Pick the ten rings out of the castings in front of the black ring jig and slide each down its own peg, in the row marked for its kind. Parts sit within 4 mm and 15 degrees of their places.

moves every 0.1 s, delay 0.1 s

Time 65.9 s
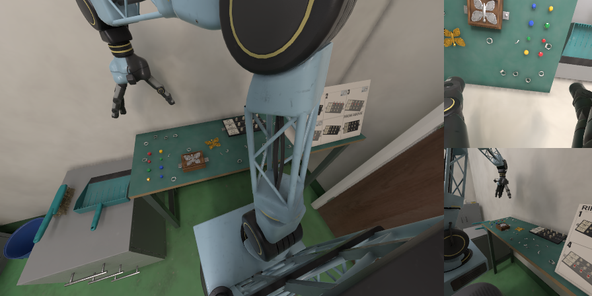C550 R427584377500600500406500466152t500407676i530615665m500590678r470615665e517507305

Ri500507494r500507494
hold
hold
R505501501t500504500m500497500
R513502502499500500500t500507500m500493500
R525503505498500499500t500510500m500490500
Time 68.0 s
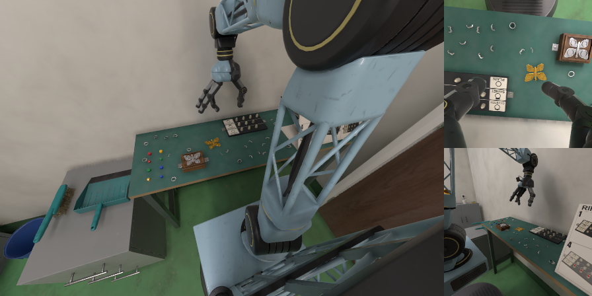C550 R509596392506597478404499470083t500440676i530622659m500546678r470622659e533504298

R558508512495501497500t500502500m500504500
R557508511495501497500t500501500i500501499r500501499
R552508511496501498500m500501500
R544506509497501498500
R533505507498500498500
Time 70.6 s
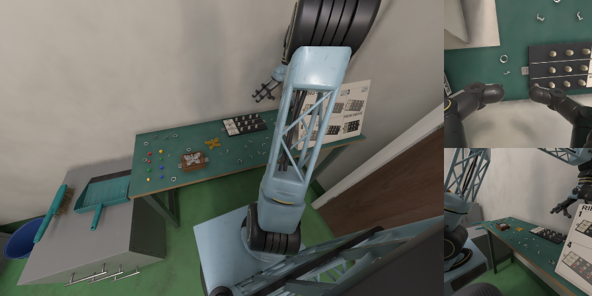C550 R577614433496599488401495485031t500470658i530624657m500524660r470624657e545517335

Rt500503500m500503501
Rt500502500
R500496499500495500500t500501500
R501489499499488500500e496500500
R503485498497479499500m500501500
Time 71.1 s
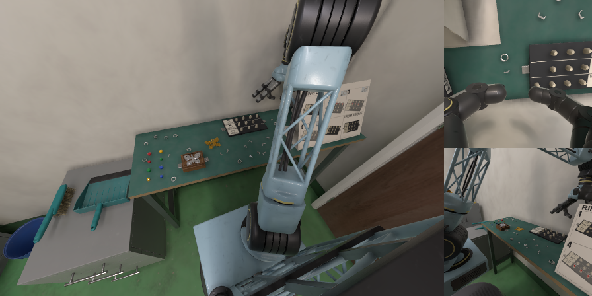C550 R577614434497599489402495482029t500472658i530625657m500525660r470625657e546517335

R505485498496469499500
R508502497495464499500e500502504
R509528497495464498500e498504508
R507555498496470497500e499507513
R508570498498480498500e502510517
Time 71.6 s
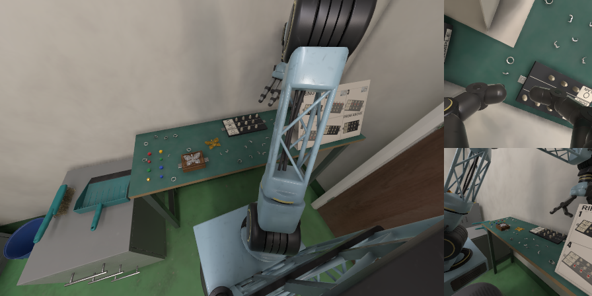C550 R581614432506598483425493434030t500472658i530625657m500525660r470625657e545518336

R506566498499489499500
R503550498
R501528498
R500511499
hold
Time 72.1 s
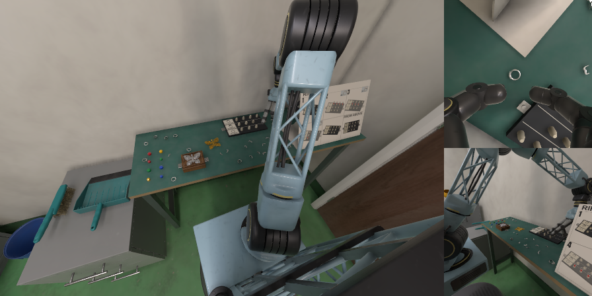C550 R583642431512598482440493420030t500472658i530625657m500525660r470625657e546523344

hold
R501501500
R502508499
R504515497
R505520497e497505507
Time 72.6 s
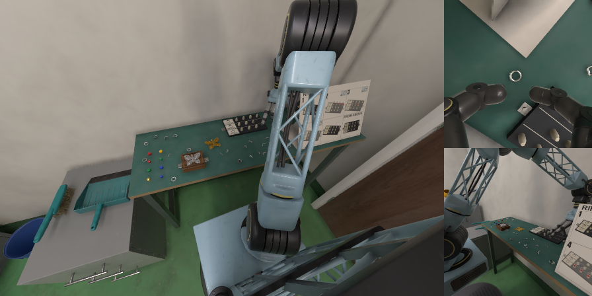C550 R584644431512598482440493421030t500472658i530625657m500525660r470625657e546523345

R504521497e496505508
R501520498e498505507
R502517498
R500511500
R500506500
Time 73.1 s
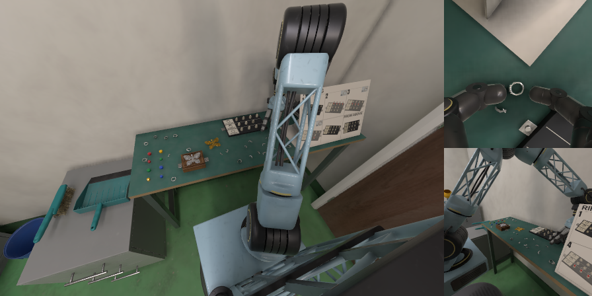C550 R585654430512598482440493421030t500472658i530625657m500525660r470625657e546526349

R499504500
hold
R499503499
Rt500502502m500496500
Rt500504502m500495500
Rt500504501m500495500
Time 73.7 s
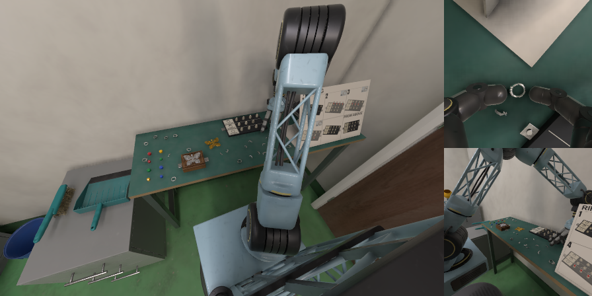C550 R586655430512598483440494421028t500473657i530625657m500525660r470625657e546526349

R499503499m500495500
Rt500503501m500495500
Rm500495500
Rt500503501m500495500
Rt500500501m500498500
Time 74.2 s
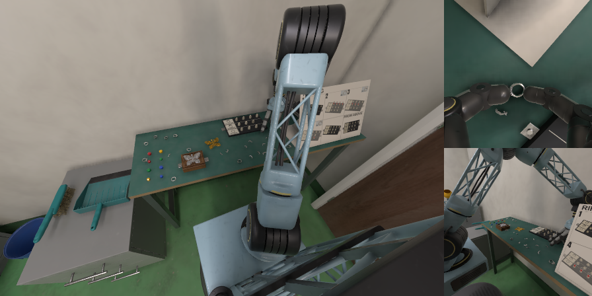C550 R586655430512598483440494421016t500477657i530625657m500517660r470625657e546526349

Rt500500499i500497502m500497498r500497502
Ri500494505r500494505
Rt500502500i500493506m500496498r500493506
Ri500493505r500493505
Rt500502501i500492506r500492506
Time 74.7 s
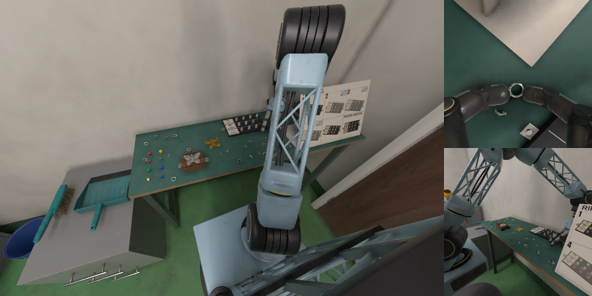C550 R586655430512598483440494421016t500477657i530619662m500516660r470619662e546526349

hold
hold
R500499499
R500496499i500498501r500495503
R500490500
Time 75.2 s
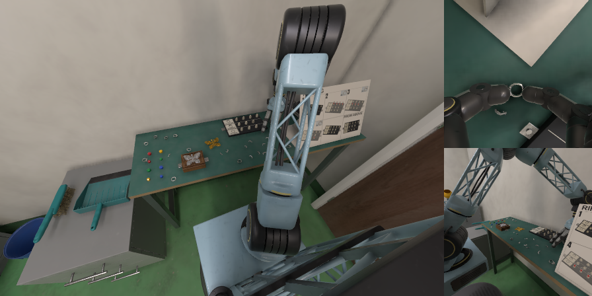C550 R585655430511598483440493421015t500477658i530612667m500516660r470614665e546526349

R499485500
R493478497
R485475493500502500500
R475478486500504500500
R469485479500505500500
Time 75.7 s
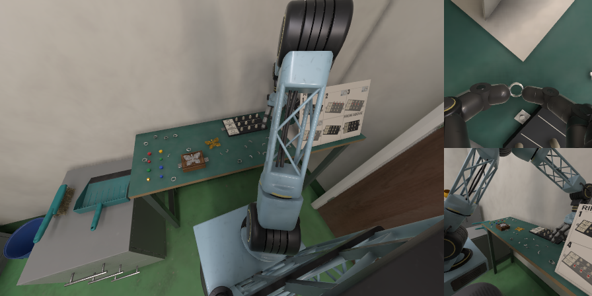C550 R581645428511598483438493422015t500477658i530610668m500515660r470610667e543520342

R469491467500506500500
R474494456499506500500
R486499449499507500500
R496504447499507501500
R504509453499506501500
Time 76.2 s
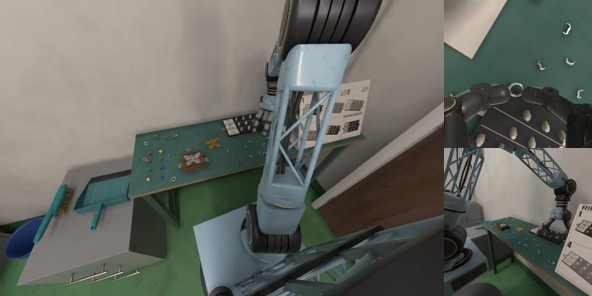C550 R569642407510598482430494429015t500477658i530610668m500515660r470610667e539511323

R508512462499505501500
R508512474499504500500
R506509483
R503505492500501500500
hold
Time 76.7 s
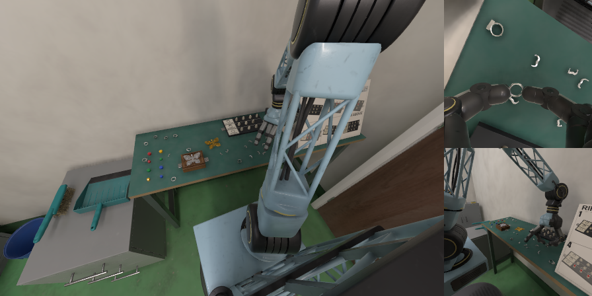C550 R571647391508598481425493434015t500477658i530610668m500515660r470610667e540509317

hold
hold
R501507499499500500500i500501500m500498499r500501500
R502513497t500502499i500502499r500502499
R503516497i500503498r500503498
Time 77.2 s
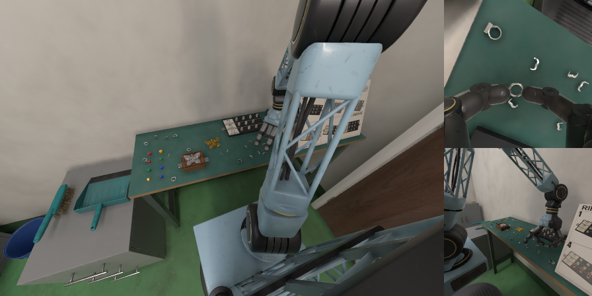C550 R572649391508598481425493434015t500477658i530611667m500515660r470611667e540509318

R502513497t500501499i500504497r500504497
R501510499i500504497m500499499r500504497
R500506500m500499500
R500503500t500501500i500499501r500499501
Rt500499500i500497502m500501500r500497502
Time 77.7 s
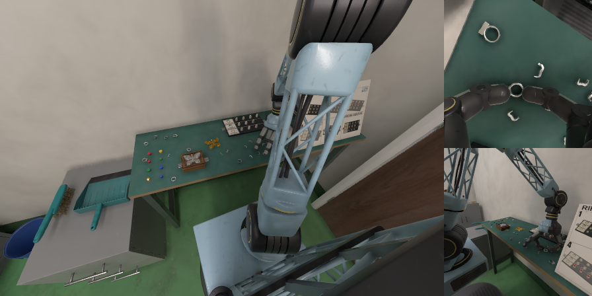C550 R573655390508598480425493435015t500477658i530615664m500516660r470616664e541510321

hold
Rt500498501
Rm500502500r500499501
Rt500495500m500504500
Rt500493501m500504500
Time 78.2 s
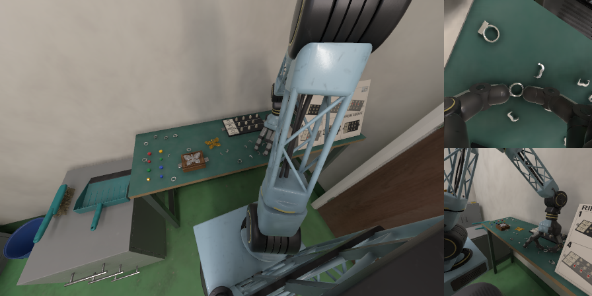C550 R573655390508598480425493434017t500477658i530612666m500517661r470614665e541510321

hold
Rt500495501r500498501
Rt500496501
hold
hold
R500497500
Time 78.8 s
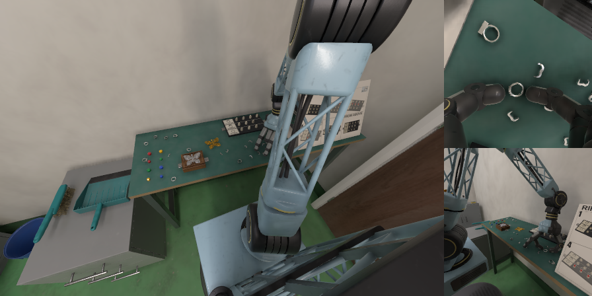C550 R573655390508598480425493434027t500470658i530612666m500521661r470613666e541510321

R500493500
R500488500t500501500i500503498m500501500r500502499
R500486500501501500500t500502500i500507495m500504500r500507495
R500481499502508502500t500503499i500509493r500509493
R500477499505517504500t500503499i500508494r500508494
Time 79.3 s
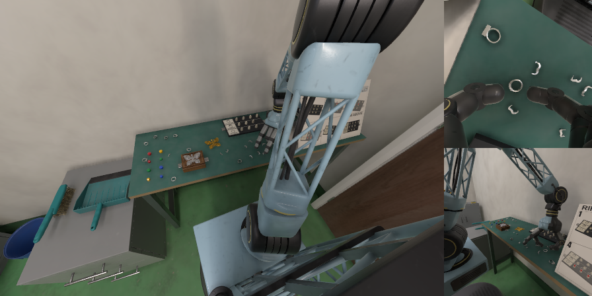C550 R572650390507598481424493436029t500470658i530617663m500523661r470617663e541509318

R501480498509528505500i500506495r500506495
R501487497512538505500t500502500m500500499
R501494496513541505500
R501498497513537503500i500503497r500501499
R500500498510528502500
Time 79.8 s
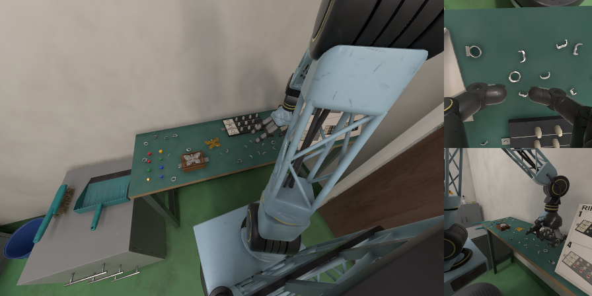C550 R572642389494600501401494489028t500473658i530621660m500524660r470624657e542505304

R500501498507518501500
R500501499504509500500
hold
hold
Ri500504496
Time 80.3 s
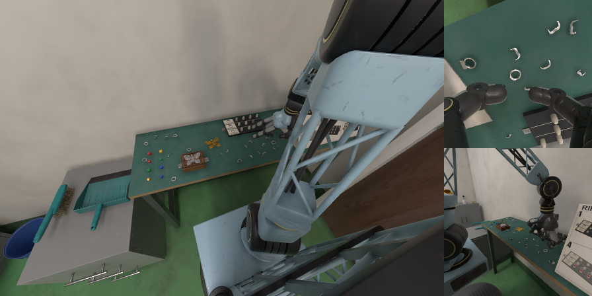C550 R573643389494599511401493512028t500473658i530622660m500524660r470624657e541504296

R500502500
R500508501
R500515501
R500520502
R500522502
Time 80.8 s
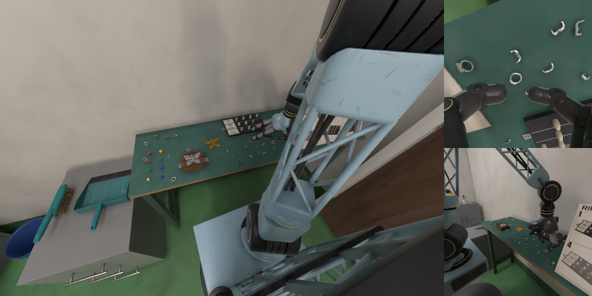C550 R573647389494599511401493512028t500473658i530622660m500524660r470624657e541504299

R500520501
R500516500
R500511500500500500500
R500506500
R500503500
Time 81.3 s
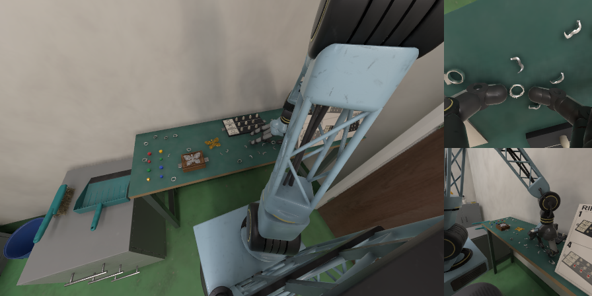C550 R573655389494599511401493512027t500474657i530622660m500524660r470624657e542506307

hold
R499502500
Rt500502501i500503497m500497500
Rt500504501m500495500
hold
Rt500503501m500495500
Rt500503501m500495500
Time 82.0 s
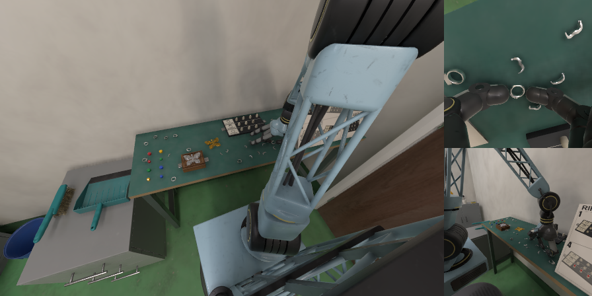C550 R573656390495599511401493512020t500477657i530621660m500520660r470624657e542506307

Rm500495500
Rt500503501m500495500
Rt500499500m500499499
Rt500500499i500501499m500497498r500496504
Ri500499501r500493506
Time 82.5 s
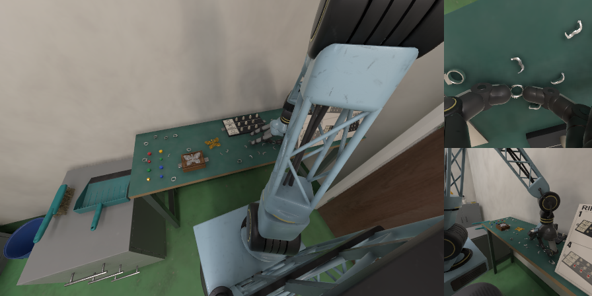C550 R573655390495599511401493512015t500478657i530621660m500516661r470624657e542506307

Rt500502501i500498502m500496499r500493506
Rt500502501m500497499
Ri500498501r500495503
hold
Ri500498501r500495503
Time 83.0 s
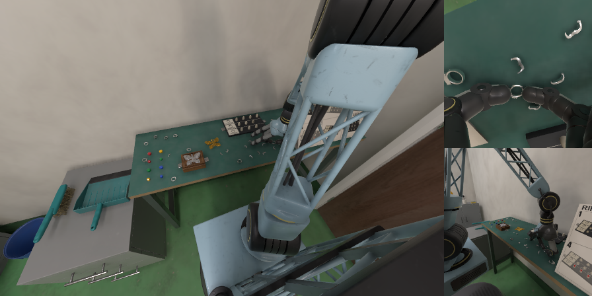C550 R573656390495599511401493512015t500478657i530618663m500516660r470616664e542506307

R499500500i500495503r500497502
R499497500i500494504
R500492500
R500487500
R498481503500498500500
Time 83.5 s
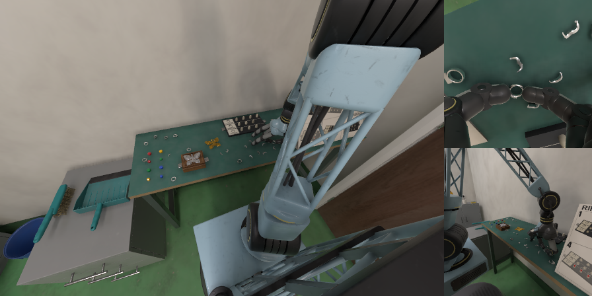C550 R572653389494599511401493512015t500478658i530611667m500516660r470611667e542505304

R493476509500495500500
R486476518500491500500
R479481527500486500500
R473488535499482500500
R469493541500479500500
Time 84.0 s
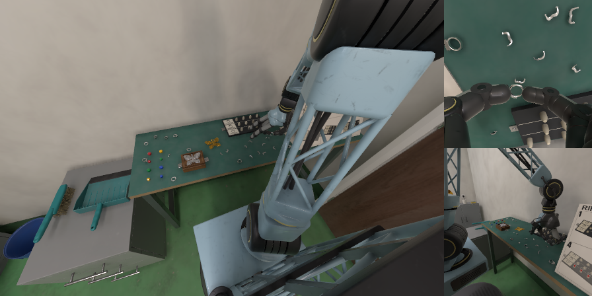C550 R567643397493599510400493499015t500478658i530611668m500516660r470611667e541505303

R466496544500477500500
R465497544500476501500e493510535
R465498545500476501500
R466499545501476501500
R469500541501478500500
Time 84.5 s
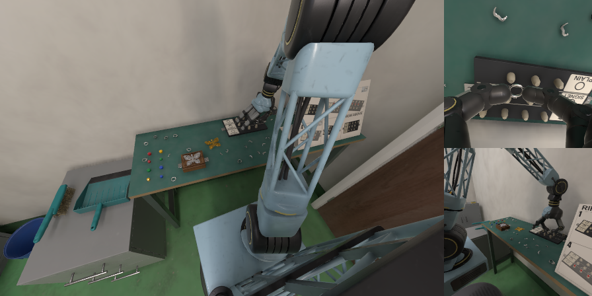C550 R547640422489599505412493454015t500478658i530611668m500516660r470611667e538511324

R473500535501482500500
R478500527501486501500
R486500518501490501500
R493500510
R497499504501498500500t500503499m500497499r500499501
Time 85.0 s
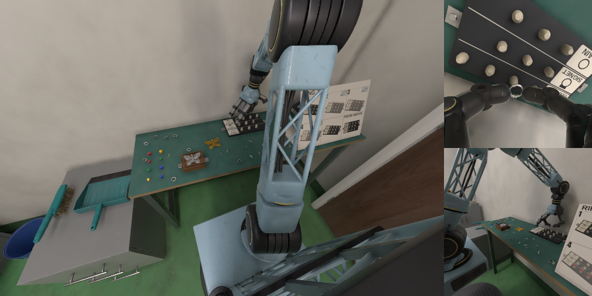C550 R536640436488599502427493432015t500478658i530611668m500516660r470611667e536516334

hold
hold
hold
R500506501t500502499i500501500r500501499
R499512502i500502499m500497499r500502498
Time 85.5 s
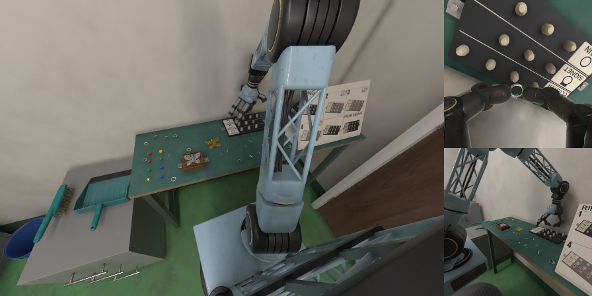C550 R536640438488599502429493430014t500478658i530611668m500516661r470610668e536516335

R499515502t500501499i500503498r500504498
R499513502i500503497m500498499r500504497
R500511501i500504497r500504497
R500511500i500504497
R500510500r500503497
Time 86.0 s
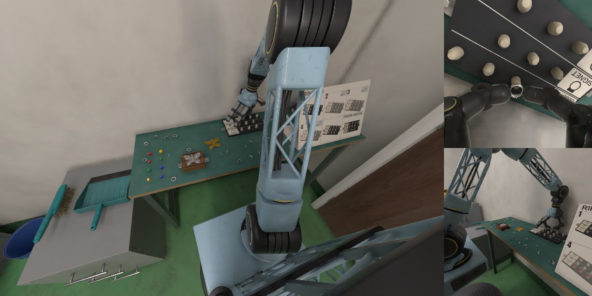C550 R535647438488599502429493430014t500478658i530615664m500516661r470615664e537519339

R499510500i500502498r500503498
R499509500i500502498
R500507500r500502499
R500504500i500502499
R500502500t500501500
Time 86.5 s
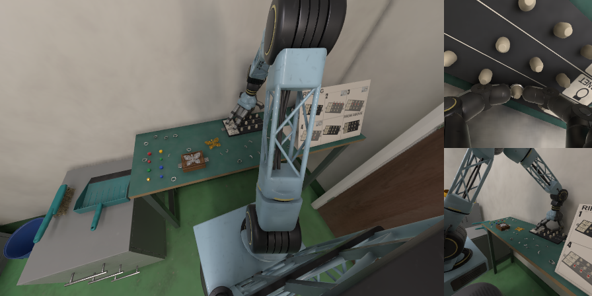C550 R535652439488599502429493430014t500478658i530618662m500516661r470619662e537520341

Rt500501500i500499500m500499500
Rt500499500i500498501m500501500
hold
Rt500498500m500501500
Rt500498500m500502500
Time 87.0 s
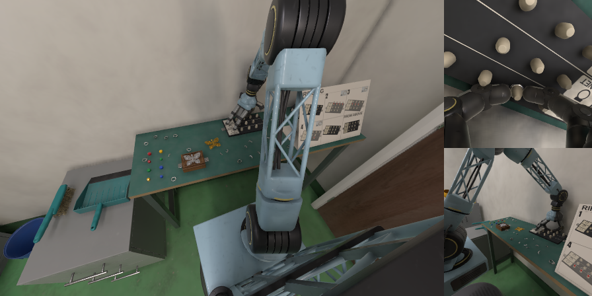C550 R535652439488599503429493430015t500478658i530618662m500517661r470620661e537520341

Rt500496500m500504500
Rt500496500
hold
Rt500497500
Rt500498500
Rt500499500
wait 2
R500496500
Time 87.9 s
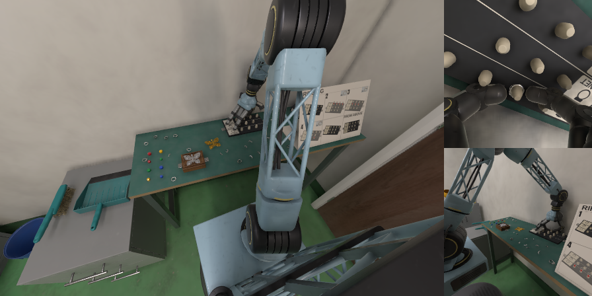C550 R535652439488599502429493430025t500473657i530618662m500521661r470620661e537520341

R500491500
R500486500t500502500i500503498m500502499r500502498
R499482499t500501500i500505497m500503499r500503497
R494472493500501500500i500505496m500504500r500504496
R488464485
